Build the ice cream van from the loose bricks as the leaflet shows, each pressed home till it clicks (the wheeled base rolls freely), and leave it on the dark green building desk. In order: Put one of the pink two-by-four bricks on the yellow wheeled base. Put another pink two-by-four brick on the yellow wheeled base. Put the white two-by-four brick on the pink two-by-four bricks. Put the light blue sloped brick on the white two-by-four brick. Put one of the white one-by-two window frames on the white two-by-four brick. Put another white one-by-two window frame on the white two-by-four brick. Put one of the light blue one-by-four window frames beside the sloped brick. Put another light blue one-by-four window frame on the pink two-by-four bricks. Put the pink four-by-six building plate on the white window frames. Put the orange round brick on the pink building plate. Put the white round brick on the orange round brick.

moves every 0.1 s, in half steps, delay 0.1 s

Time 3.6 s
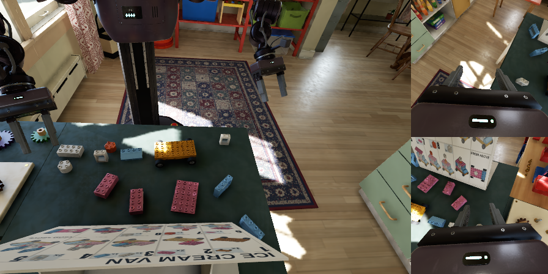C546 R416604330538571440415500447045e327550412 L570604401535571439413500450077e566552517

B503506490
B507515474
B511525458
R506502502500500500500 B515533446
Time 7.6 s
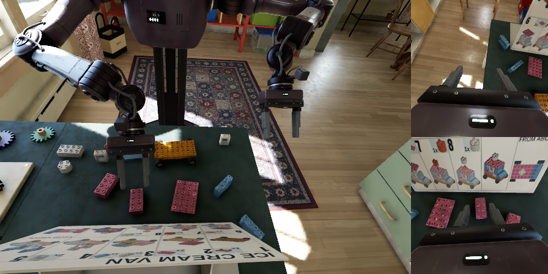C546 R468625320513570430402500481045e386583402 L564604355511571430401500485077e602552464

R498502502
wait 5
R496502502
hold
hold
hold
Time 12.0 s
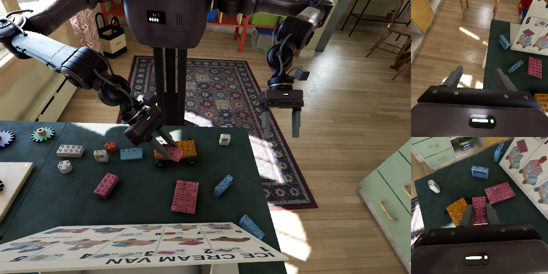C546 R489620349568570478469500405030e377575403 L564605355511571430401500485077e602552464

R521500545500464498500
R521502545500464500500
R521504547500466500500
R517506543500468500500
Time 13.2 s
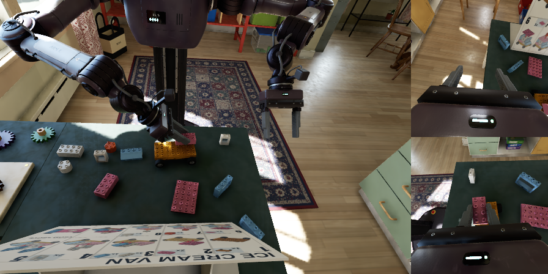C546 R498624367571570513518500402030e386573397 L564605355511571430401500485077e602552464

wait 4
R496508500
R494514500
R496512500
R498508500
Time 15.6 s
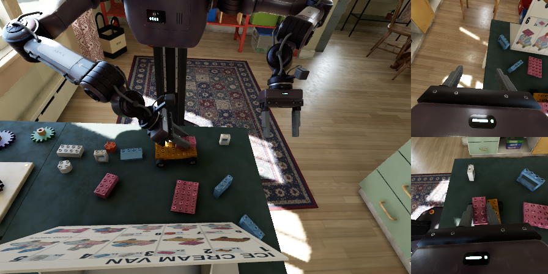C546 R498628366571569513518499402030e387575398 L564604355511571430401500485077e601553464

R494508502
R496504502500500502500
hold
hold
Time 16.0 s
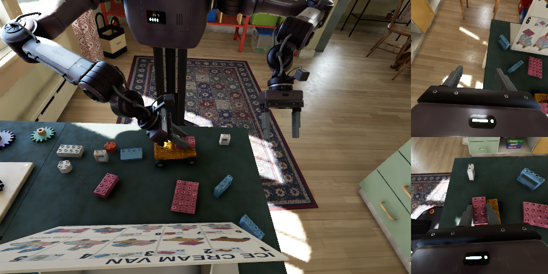C546 R498628366571570513519499402030e386575398 L564605354511571430401500485077e602553464

hold
hold
R496504502500500502510
R496504502500500502508
R498504502
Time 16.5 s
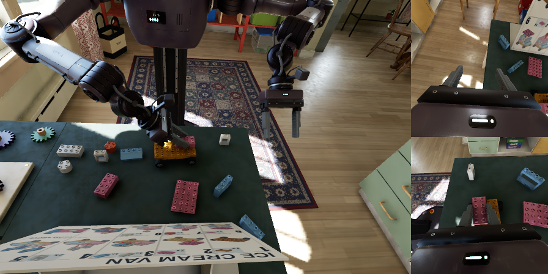C546 R498628366570570513519499402030e386574398 L564604355511571430401500485077e602552464

hold
hold
hold
hold
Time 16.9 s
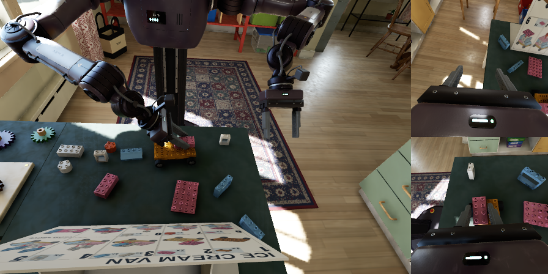C546 R498629366570570513519500402038e386574398 L564604355511571430401500485077e602552464

hold
R492480501
R484460497500502500500
R465452482500508500500
R448456468500514500538
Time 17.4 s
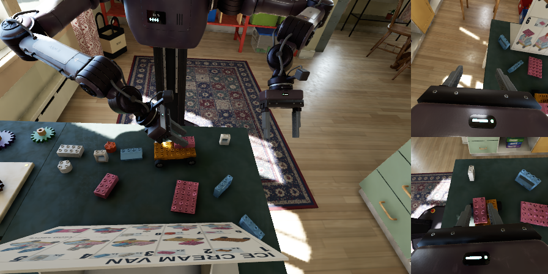C546 R496624366570570513518500402038e384572398 L564604354511571430401500485077e602552464

R431470457500516498500
R420486449500518498500
R416498446500518500500
R416504446500518500500
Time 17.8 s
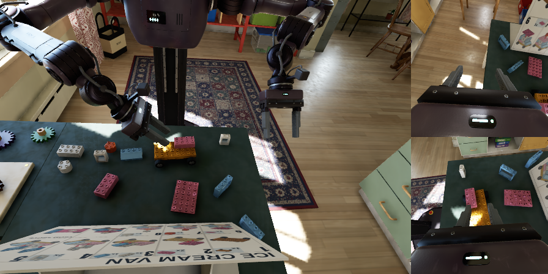C546 R482617356571570504506500400038e375569402 L564604355511571430401500485077e602552464

R416506446500518500500
R416510446500518500500
R418514445500518502500
R420518447500518502500
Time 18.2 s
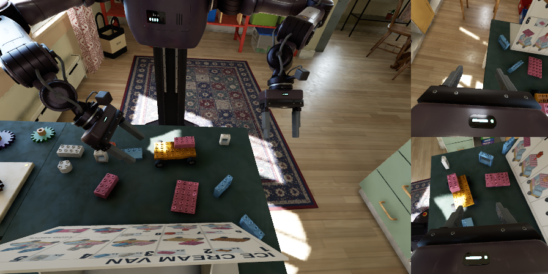C546 R463618344571570494492500400076e367567407 L564604355511571430401500485077e602552464

R427518453500516500500
R437520458500514500500
R454518469500512500500
R468516478500508500500
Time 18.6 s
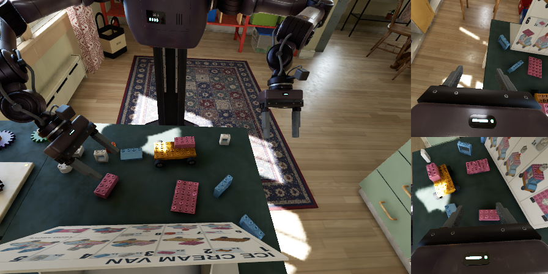C546 R447622333570570486480500402076e364566409 L564604355511571430401500485077e602552464

R481514485500506500500
R491512493
R496508498
hold
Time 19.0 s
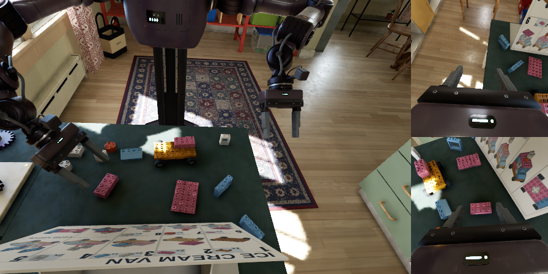C546 R443624329569570483475501403076e364567409 L564604355511571430401500485077e602552464

hold
hold
R498502502500502500500
R502510500
R510524497
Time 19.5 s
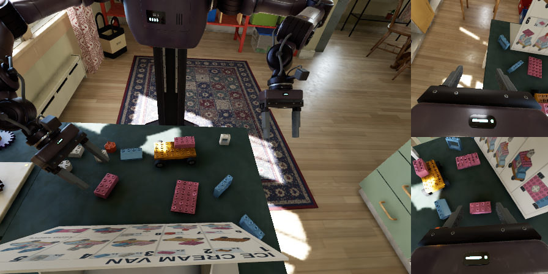C546 R443625329569570482474501403076e364567410 L564604355511571430401500485077e602552464

R514536497
R516542497
R516538499
R512530499
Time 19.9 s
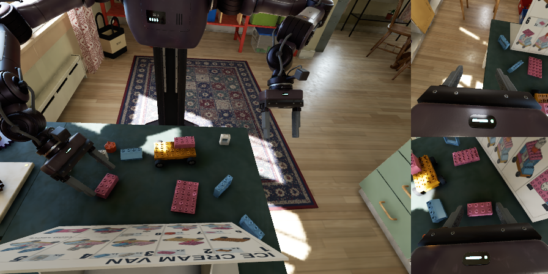C546 R446633328569571482474501403076e367570408 L564604354511571430401500485077e602552464

R506518500498500500460
R502510500498500500460
R500504502500500500460
R500502502
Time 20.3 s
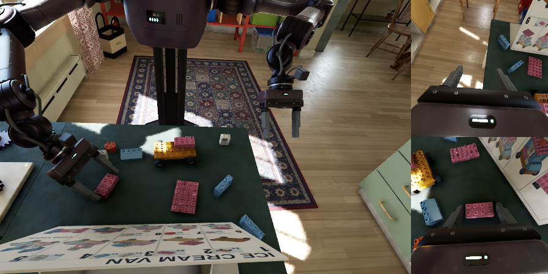C546 R447636327569570482474500403069e369572407 L564604355511571430401500485077e602552464

R500500502500500500460
R500500502500500500490
R498500502500500500490
R498502502500500500490
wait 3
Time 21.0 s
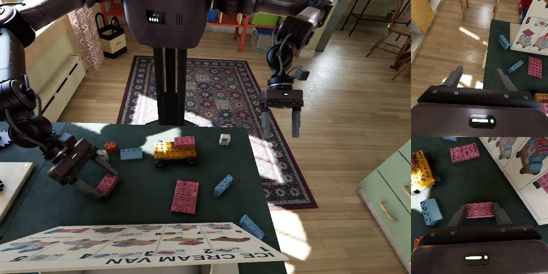C546 R447636327568571482474500403062e369572407 L564604355511571430401500485077e602552464

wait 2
R502482502500504500500
R506464504500510500500
R521456511498518500500
R535460520500528500500
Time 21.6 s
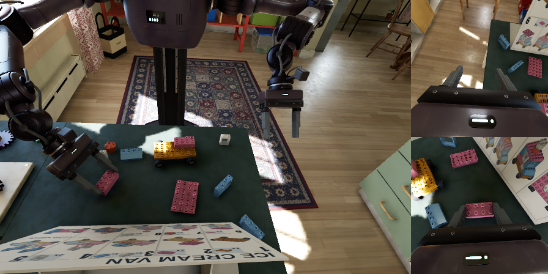C546 R449631328567571478469500405062e367571408 L564605354511571430401500485077e602552464

R548466527500534500500
R556474528498536500500
R558480530500536500500
R558482532500534498500
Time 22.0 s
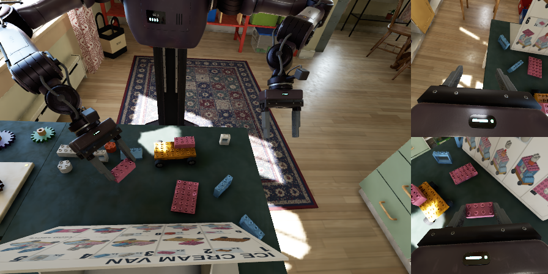C546 R460624333559571461445500416062e364572412 L564604355511571430401500485077e602552464

R558488534500534500500
R558490534500536500500
R558492534500536500500
R556494534500536500500
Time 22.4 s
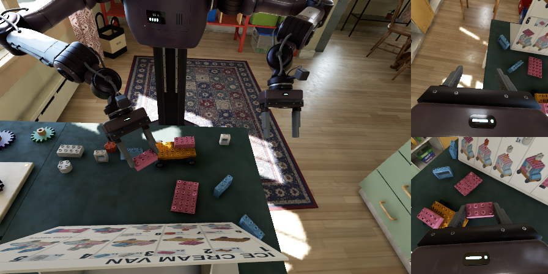C546 R473621340547571447425501434062e369576409 L564604355511571430401500485077e602552464

R556494534498536500500
R556496534498536502500
R554498534500536502500
R552500534500534500500
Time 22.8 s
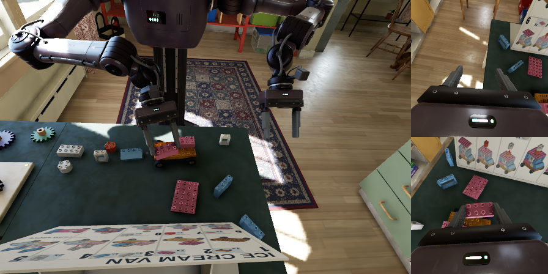C546 R486619348530571436410500457062e385581401 L564604355511571430401500484077e602552464

R538502525500524500500
R523504514500516500500e569504489
R517506511500512500500e552472476
R523502516500508500500e551424458
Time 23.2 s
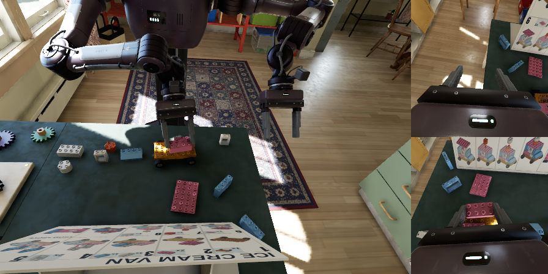C546 R494619353520570432404500473062e405586398 L564605355511571430401500485077e602552464

R521504515502508500500e548370447
R506514506502512500500e543378461
R498524504500512500500e535434484
R500524504500508500500e526468492
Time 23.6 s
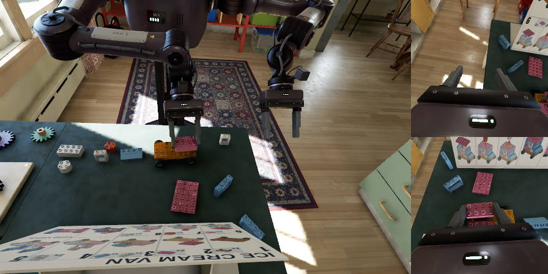C546 R498621355514570430402500480062e414565389 L565605355511571430401500484077e602552464

R500520502e514482497
R498514502e506484498
Re504484498
hold
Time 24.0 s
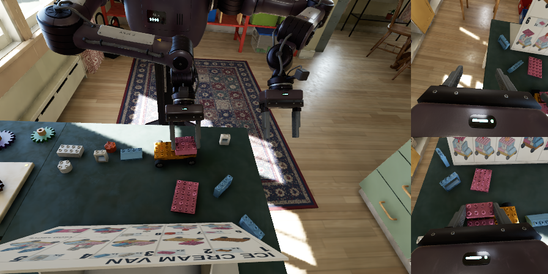C546 R498625355512570430402500482062e418561388 L564605355511571430401500485077e602552464

R500502502
hold
hold
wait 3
R496502504e502486498
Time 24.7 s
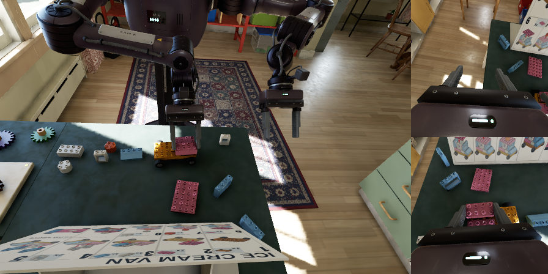C546 R498625355513570430402500482062e418560388 L564605355511571430401500485077e602552464

R497506508e504480496
R497506508500498500500e504478498
R496506504e502482498
R496506502e502488500
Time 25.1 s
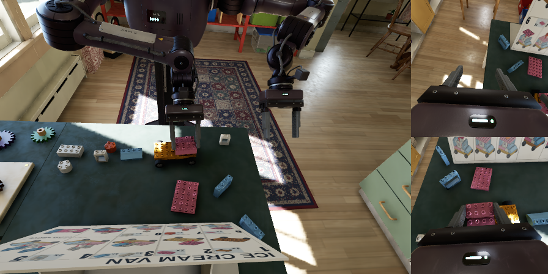C546 R498626356513570430402500482062e419558388 L564605355511571430401500485077e602552464

R498504504
R498504504
hold
R498504502
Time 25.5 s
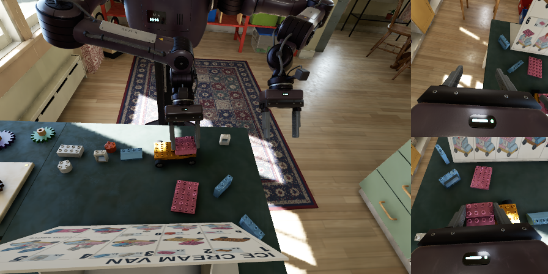C546 R498627357513571430402500481062e419557388 L564604355511571430401500485077e602552464

R498506502
R498506502
R498506502
R498510500
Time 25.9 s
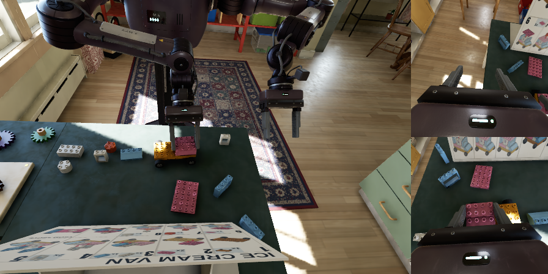C546 R498627357513570430402500481062e419557388 L564605355511571430401500485077e602552464

R498516500502500500500
R496522500
R496530500506500502500
R496536500
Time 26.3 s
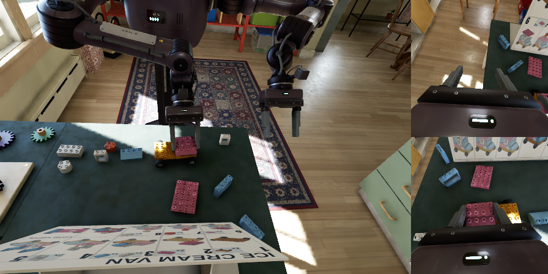C546 R498628357514570430402501481062e419557388 L564604355511571430401500485077e602552464

R496534500
R494536500
R492534499
R492522501
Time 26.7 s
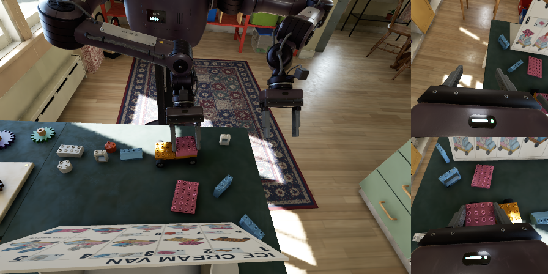C546 R498628357514570430402501481062e419558388 L564604355511571430401500485077e601553463

R494510500504500502500
R496506500
R496502500
hold
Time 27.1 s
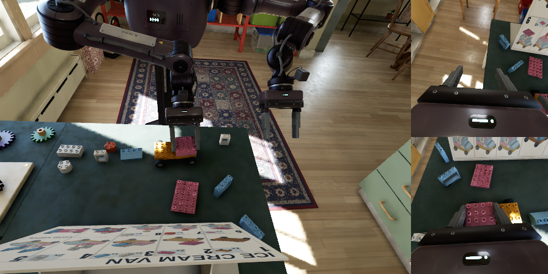C546 R498628357514570430402500481062e419558388 L564605354511571430401500485077e601553464

R496502502500500500500
hold
hold
hold
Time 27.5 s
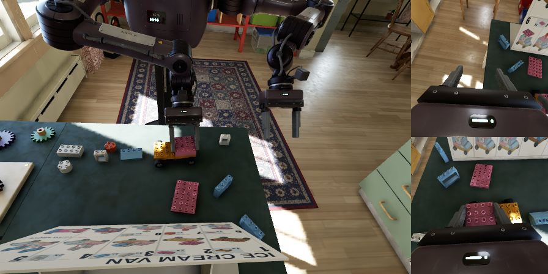C546 R498628357514570430402500481062e419558388 L564604354511571430401500485077e602552464

R498502502500500500510
R498502502500500500508
hold
hold
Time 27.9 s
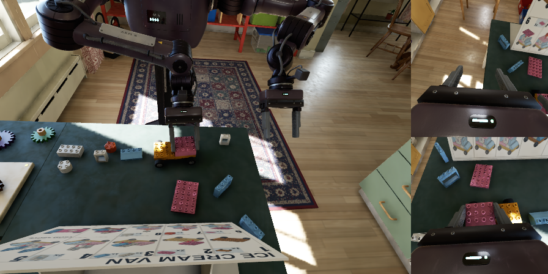C546 R498629357514570430402500481065e419558388 L564604355511571430401500485077e602552464

hold
hold
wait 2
R498476506e510462497
R491454511500502500506e514432497
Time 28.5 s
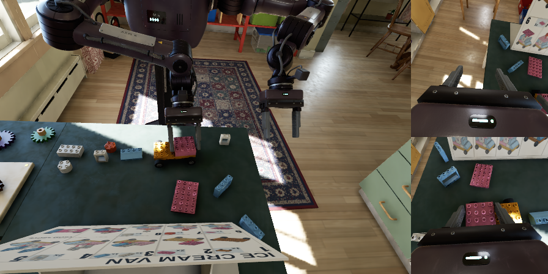C546 R498629357514571430402500481070e419558388 L564604355511571430401500485077e602552464

R459450511e486412499
R424460507502504502500e456400505
R400474503502506500500e443402512
R390490504502506500500e433412521
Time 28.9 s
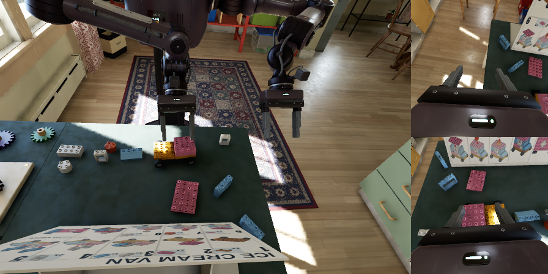C546 R489618358512571430402500483070e416540388 L565605355511571430401500485077e602552464

R388498504502506502500e419444522
R390502506502506502500e403474525
R390504504502506500500e388502530
R390508504502506500500
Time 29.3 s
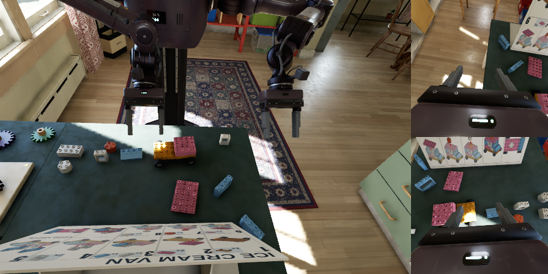C546 R465617359509572431401500487076e398528392 L564605355511571430401500485077e602552464

R390510504500506500500
R392510503500506500500
R394512503502506500500e376534589
R394516503502504500500e375554609
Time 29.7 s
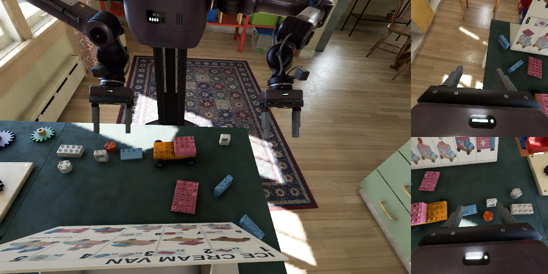C546 R441618359506572431400500492076e371532404 L564604354511571430401500485077e602552464

R396520501500504500500e392556626
R404518501500504500500e416556622
R424516499500504502500
R444516500
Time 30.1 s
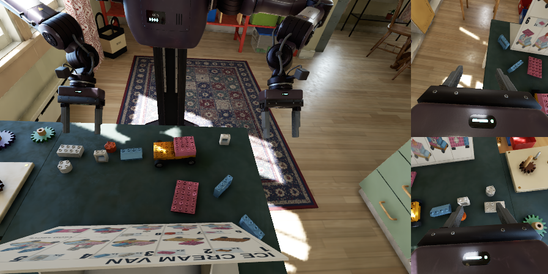C546 R419621359503573432400501495076e347544430 L564604355511571430401500485077e602553464

R466516498500502500500
R480514499
R490508499
R496506500
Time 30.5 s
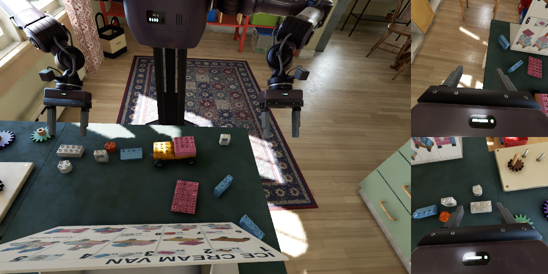C546 R410624359502573432400500497076e343548440 L564604354511571430401500485077e602553464

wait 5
R500502502
hold
hold
R500518494
